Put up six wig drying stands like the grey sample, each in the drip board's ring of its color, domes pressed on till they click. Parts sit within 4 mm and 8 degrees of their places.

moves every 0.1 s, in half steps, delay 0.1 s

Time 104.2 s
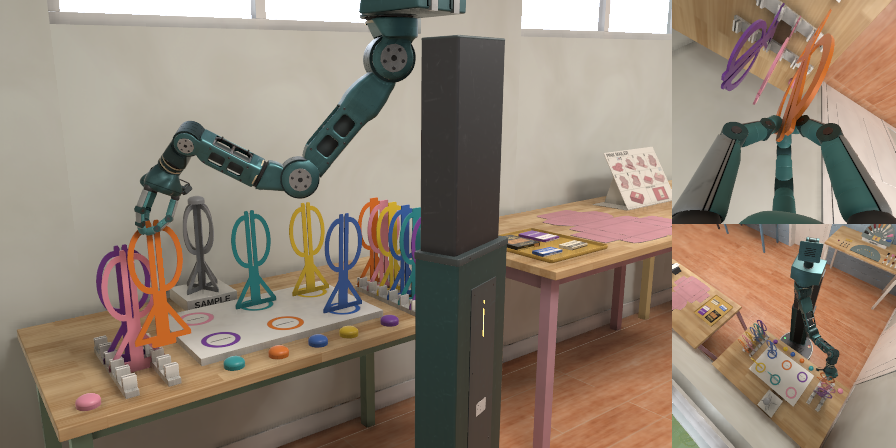C513 R386579614465590475557500418000t500489653i506503650m494503652e476555620

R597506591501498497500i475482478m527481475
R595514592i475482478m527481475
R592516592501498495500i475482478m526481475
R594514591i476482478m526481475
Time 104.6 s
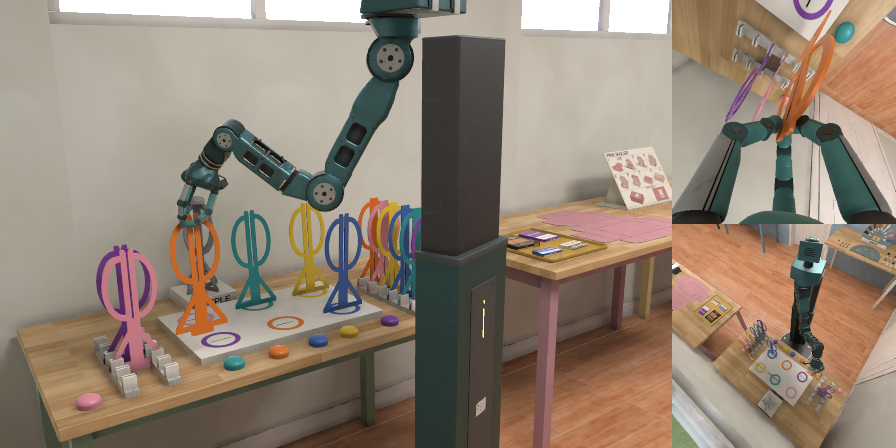C513 R406581633466591475558499418000t500489653i506503650m494503652e491564628

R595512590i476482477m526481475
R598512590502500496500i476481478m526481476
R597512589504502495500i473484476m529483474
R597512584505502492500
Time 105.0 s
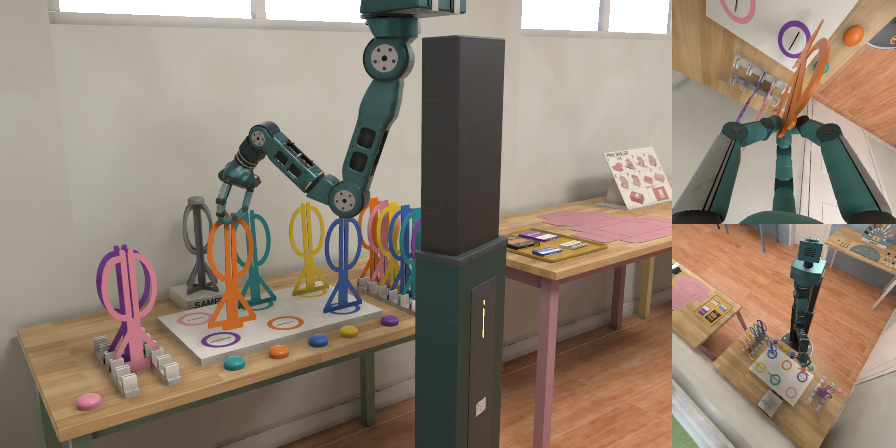C513 R426583651468592476557499418000t500489653i505503650m495503651e505568633

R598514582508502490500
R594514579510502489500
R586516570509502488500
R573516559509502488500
